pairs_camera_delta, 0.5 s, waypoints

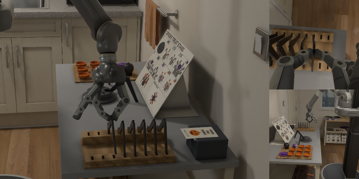R -80 85 1504, 5 100 -2, -98 5 -19, 0, tips 0 -13 174, 30 114 166, 0 9 177, -30 113 166. Base. Camera 781, 3 -93 -37

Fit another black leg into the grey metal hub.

position x=-70 y=-60 z=+31 rotation rx=+0.5 ry=-30.8 rz=-11.6 thumb thumb_x=+0 thumb_y=+25 thumb_z=-14 index index_x=+0 index_y=-15 index_z=+9 middle middle_x=+0 middle_y=-39 middle_z=-25 ring ring_x=+0 ring_y=-14 ring_z=+8 | base forward=+0 left=+0 turn_left=+0.0
